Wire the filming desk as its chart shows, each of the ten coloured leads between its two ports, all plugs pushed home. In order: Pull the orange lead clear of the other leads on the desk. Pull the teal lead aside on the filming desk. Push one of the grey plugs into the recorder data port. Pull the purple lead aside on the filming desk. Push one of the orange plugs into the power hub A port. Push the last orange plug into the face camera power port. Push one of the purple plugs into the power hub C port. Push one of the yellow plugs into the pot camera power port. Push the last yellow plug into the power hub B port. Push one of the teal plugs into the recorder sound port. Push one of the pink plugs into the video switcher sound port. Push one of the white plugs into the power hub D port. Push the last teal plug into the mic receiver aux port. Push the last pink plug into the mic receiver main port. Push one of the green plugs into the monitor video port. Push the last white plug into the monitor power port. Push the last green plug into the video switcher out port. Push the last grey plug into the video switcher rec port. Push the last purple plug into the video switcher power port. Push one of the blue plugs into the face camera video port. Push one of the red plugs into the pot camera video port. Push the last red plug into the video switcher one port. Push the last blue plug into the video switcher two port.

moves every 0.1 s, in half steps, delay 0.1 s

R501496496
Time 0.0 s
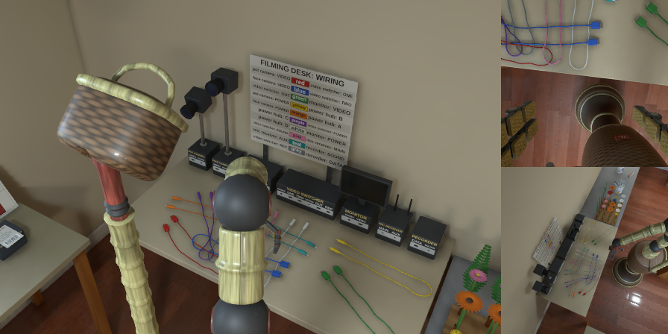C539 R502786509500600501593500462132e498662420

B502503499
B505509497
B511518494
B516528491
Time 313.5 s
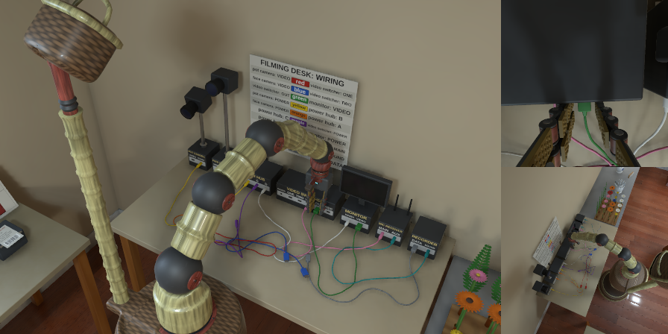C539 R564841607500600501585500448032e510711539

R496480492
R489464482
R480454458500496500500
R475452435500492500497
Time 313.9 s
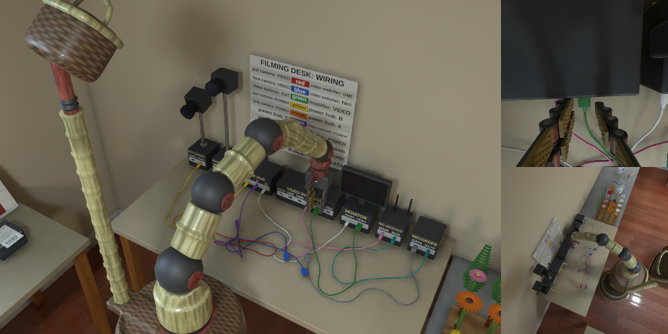C539 R563836604501600501586500448032e507704535

R476460414500486500500
R480470401500478500500
R484478396497474501500
R484478396497472501500
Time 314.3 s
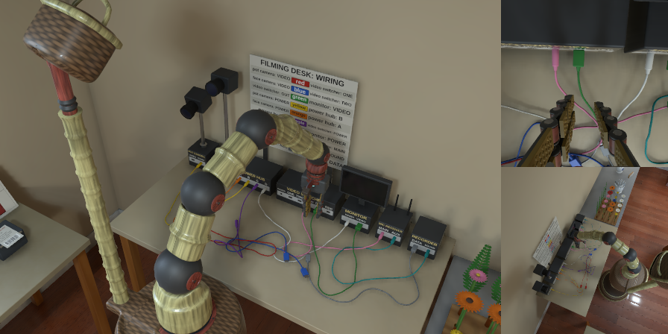C539 R558829588501600502591500457029e504693525

R484478396497472501500
R484478396497472501500
R485486405498474499500
R486498420498480499500
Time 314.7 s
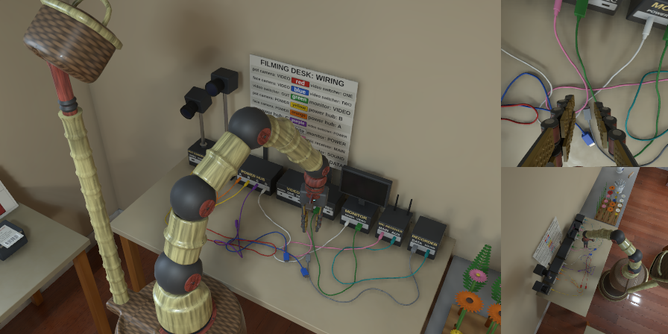C539 R554825563501600502598500480029e498681509

R492512449497488501500
R497520478497494501500
R498516493
hold
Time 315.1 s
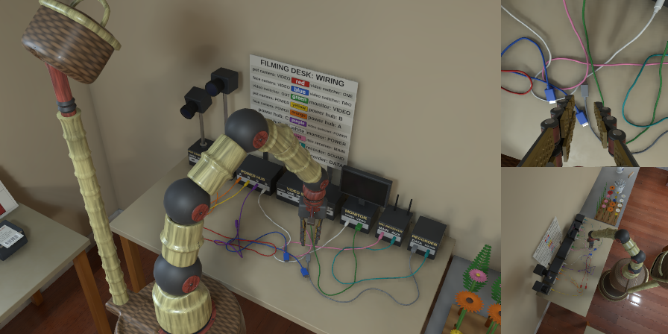C539 R552828553500600501599500488029e499681507

hold
hold
hold
hold
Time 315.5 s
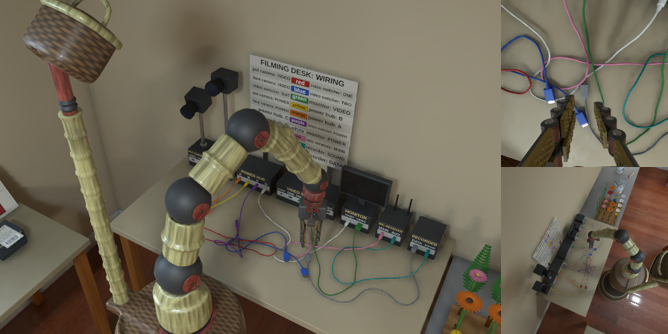C539 R552828553500600501599500488029e499681507

hold
hold
R498496499
hold
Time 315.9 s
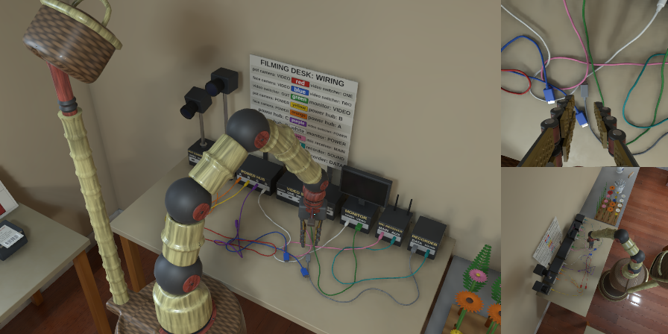C539 R552828553500600501599500488029e499682507

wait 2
R499516497
R499538497
R499558497
R499564496
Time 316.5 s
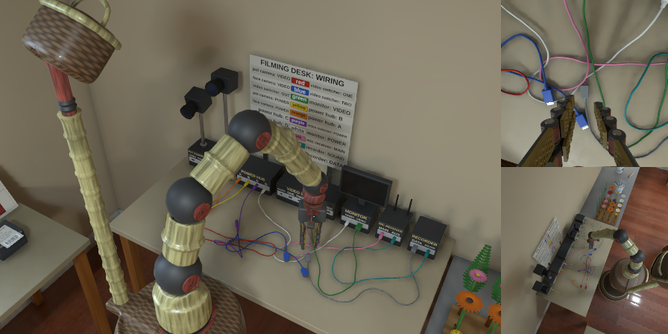C539 R552834553500600501599500488029e502686510

R497560495
R499550497
R497536497
R497522497
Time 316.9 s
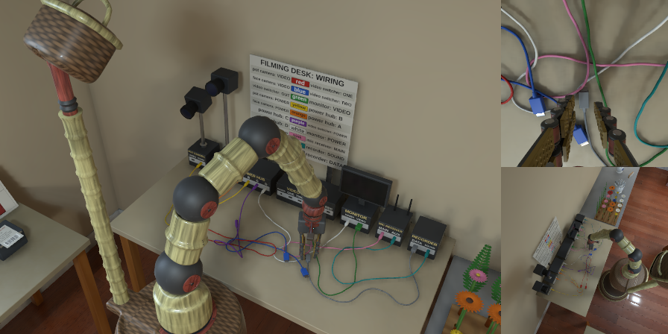C539 R552846553500600500599500488029e507692513

R499508497
hold
hold
R498498499500500500471
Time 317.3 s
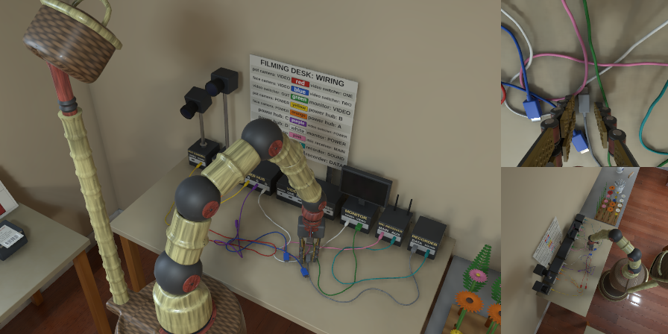C539 R552850553500600501599500488029e508694514

hold
hold
hold
hold
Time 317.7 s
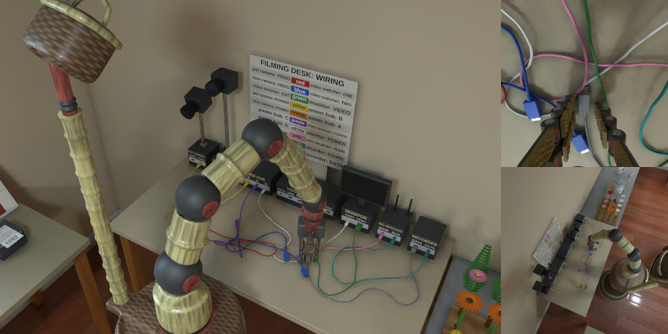C539 R552850553500600501599500488029e508694514

hold
hold
hold
hold
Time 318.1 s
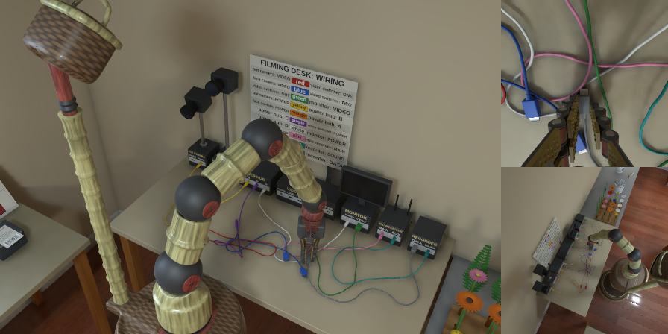C539 R552850553500600501599500488016e508694514

hold
R498496499501500498510
R498496499501500498509
hold
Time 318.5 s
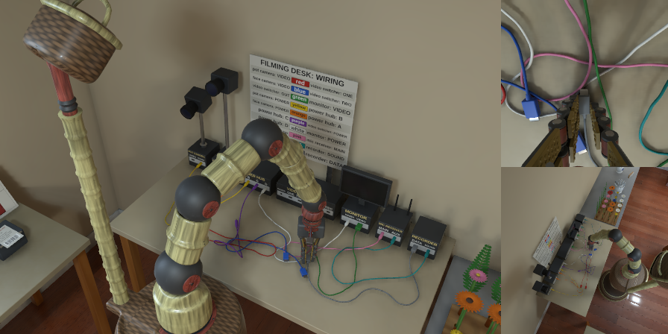C539 R552850553501600501599499488016e508694514

hold
hold
hold
hold
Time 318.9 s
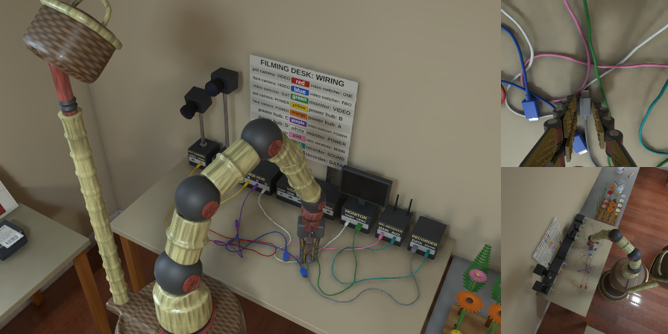C539 R552850553501600501599499488025e508694514

hold
R499496491500502500500
R500496487500502500475
R499498489500502500500
hold
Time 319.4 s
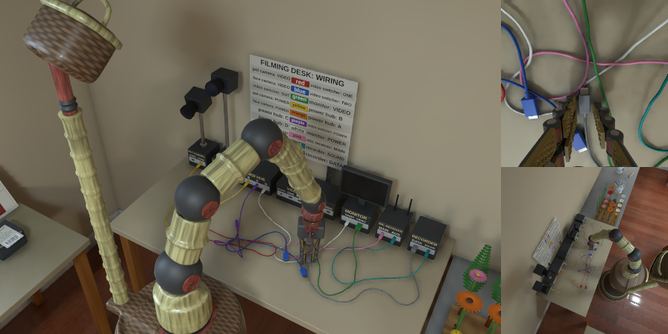C539 R553849552501600501599499487025e508693513

hold
R498496499
hold
hold
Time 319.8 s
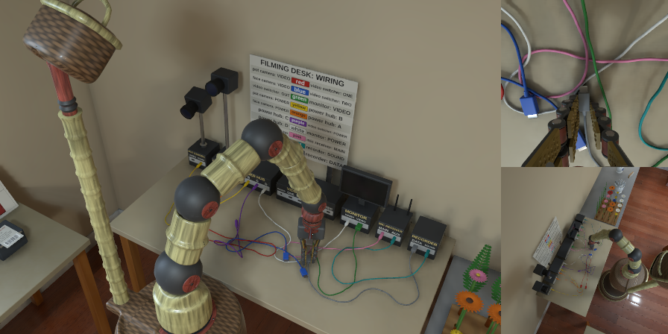C539 R553850551501600501599499487017e508693514

hold
hold
hold
R498474499
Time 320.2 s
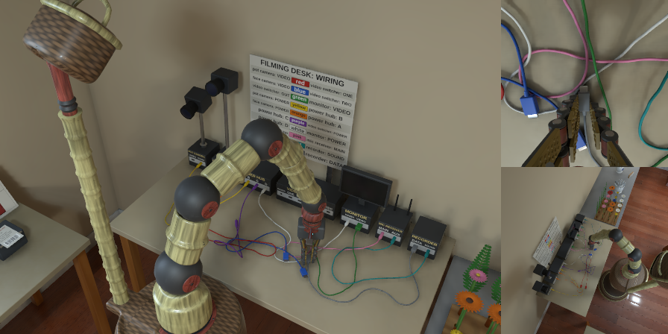C539 R552850551501600501599499487016e508693513

R499448502
R503422511500504500500
R508414528499508502500
R520430559499518502500
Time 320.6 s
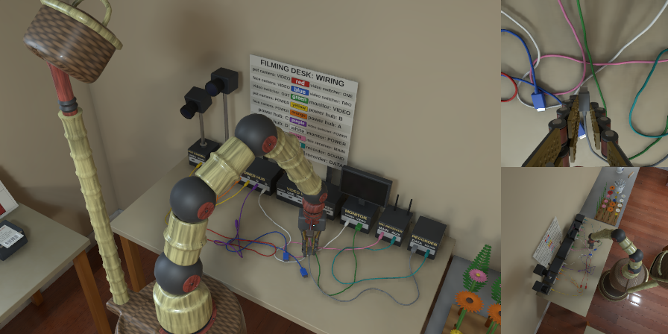C539 R553835554501600501599499484016e502686510

R531460590499526502500
R538488607497530501500
R539504612500530500500
R535514604503528499500
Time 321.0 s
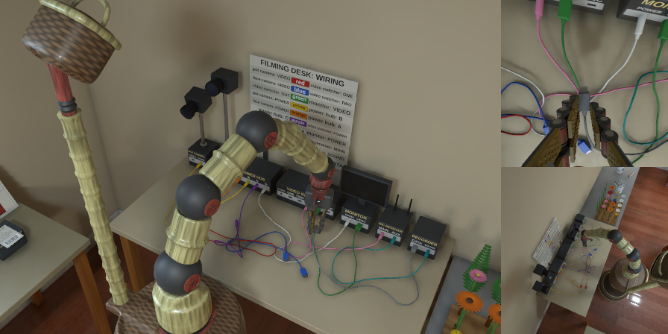C539 R562831576499600499593500463016e506693521

R533520593503526499500
R529526577503520499500
R526532561503512499500
R522530543503506499500
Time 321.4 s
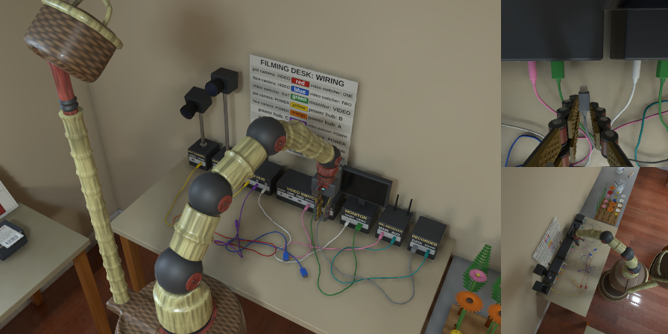C539 R569837594499600499586500450016e512706532

R516524528
R508510513
hold
hold
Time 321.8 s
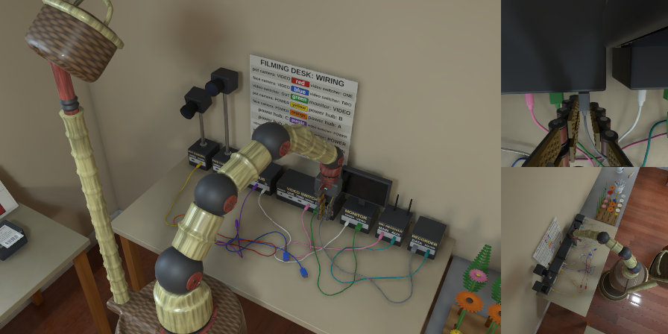C539 R571841598500600500586500449016e514710535

hold
hold
hold
R501498503
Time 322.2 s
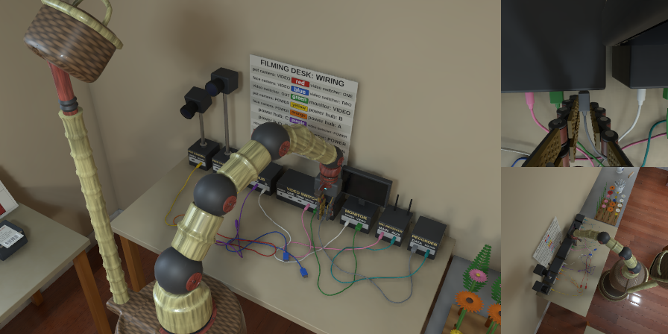C539 R571841598500600500586500449016e514710535

R503498505
R503496505
R503496505
R503498509
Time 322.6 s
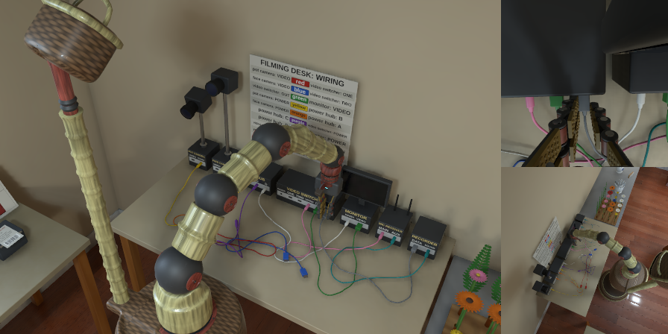C539 R572841599499600499586500449016e514711535

R506498513501500498500
R510498516
R511498518
R510498516
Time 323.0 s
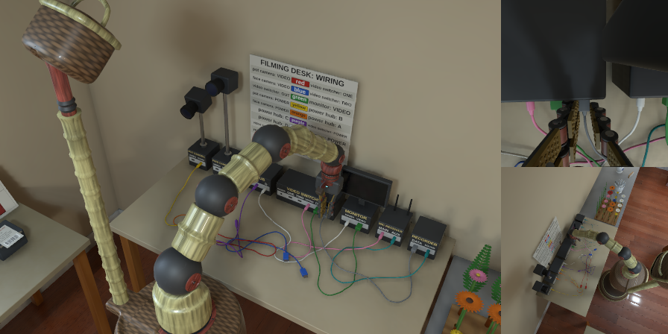C539 R573841601499600499586500449016e515714537

hold
R501498503
R497498495
hold
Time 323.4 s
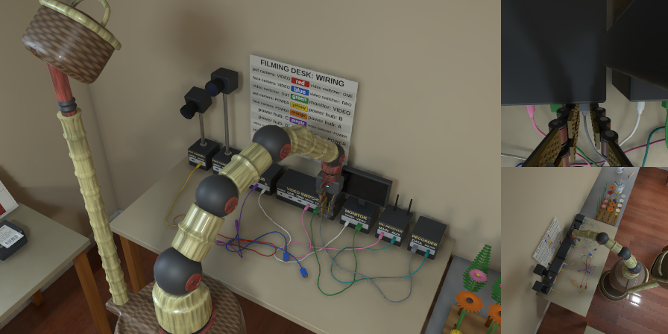C539 R573841601500600499586500449016e515714537

R497496495
hold
hold
hold
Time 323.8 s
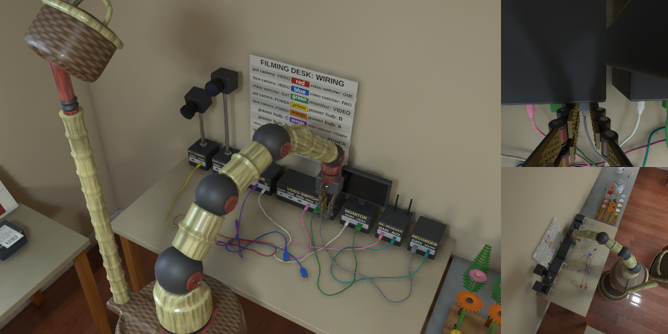C539 R573841601500600500586500449016e515712536

R499496497
R498496499500500500513
hold
hold
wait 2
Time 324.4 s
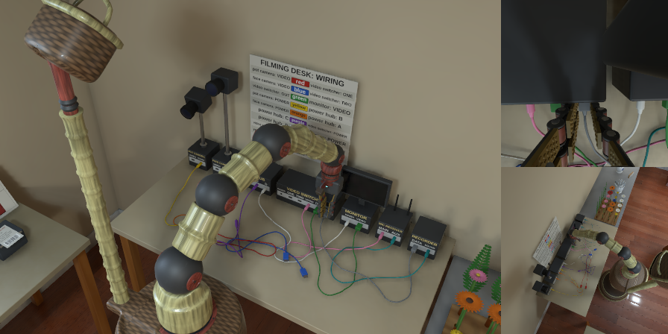C539 R573841601500600500586500449025e515712536

hold
R499494497
R493478489
R482462477
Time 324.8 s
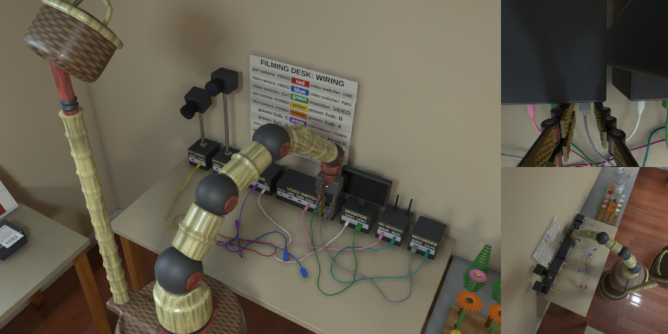C539 R572840600500600500586500449029e514711535

R455454470500494500500
R424460469500488500495
R399470481500482500500
R386478496500478500500
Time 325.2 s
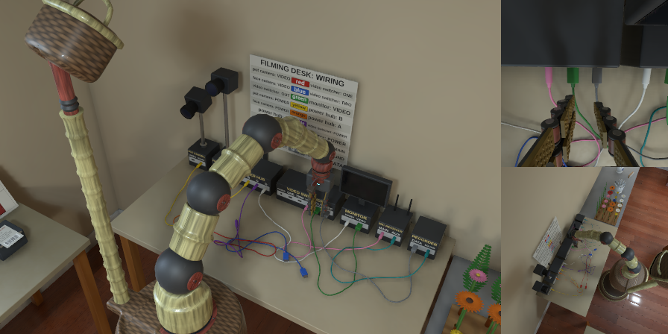C539 R558832595501600501590500456028e504698530

R381484503497476501500
R382486501499476502500
R384484500499476502500
R384482500499476502500
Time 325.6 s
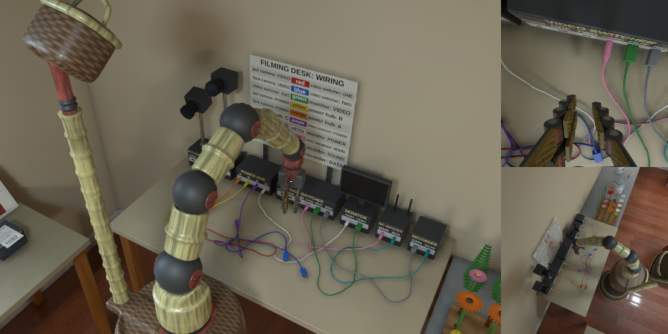C539 R532829596501600500596499473024e490690529

R384482502499474502500
R382484499499474502500
R382484499501476503500
R386484500501476503500
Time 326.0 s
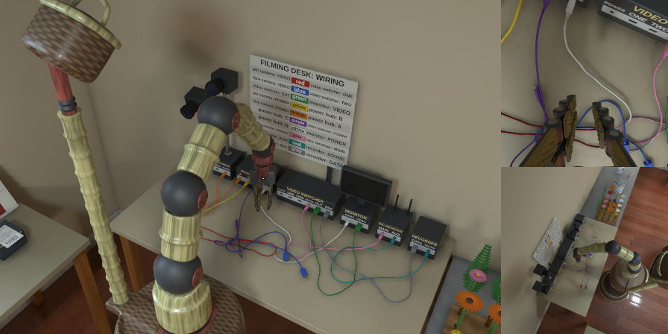C539 R509826597502600501599498490024e480685528

R394492501499478502500
R410504500499480502500
R441520500499488504500
R473526499499494504500
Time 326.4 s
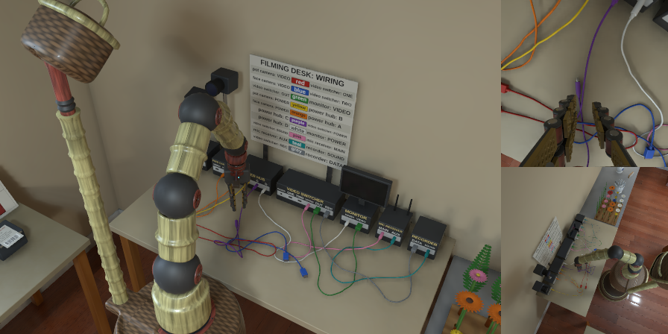C539 R486827598501600501600499506024e468682527

R494518498
hold
R499496496502500501500
hold
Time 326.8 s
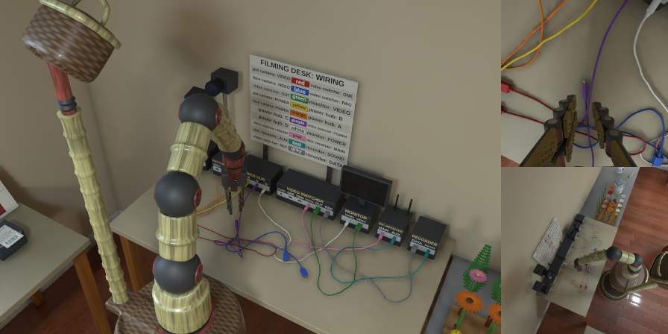C539 R485830598500600501600499507024e468683529

hold
hold
hold
R503496497
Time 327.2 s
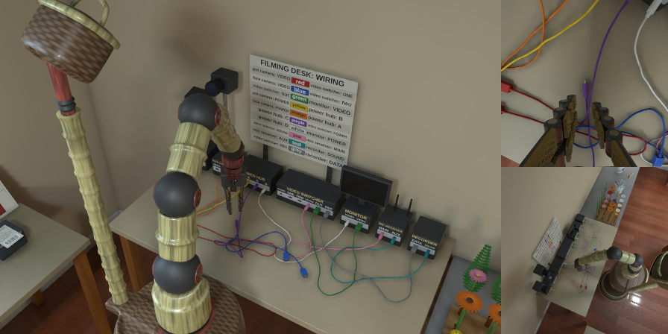C539 R485830598500600501600499507024e468683529

R503496497
hold
hold
R500514513500500500491
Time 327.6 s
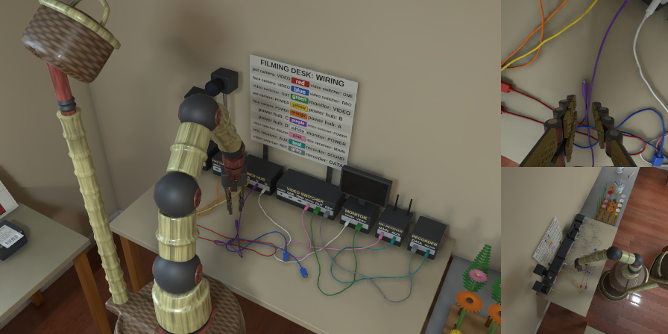C539 R485830598500600501600500507024e468683529

R500532532
R500546544
R499552548
R498558531
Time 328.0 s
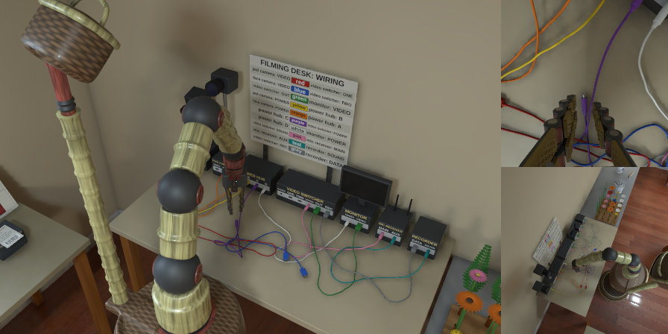C539 R486840607500600499600500507022e469693539

R498558512
R501544498
R502526494
R501510485
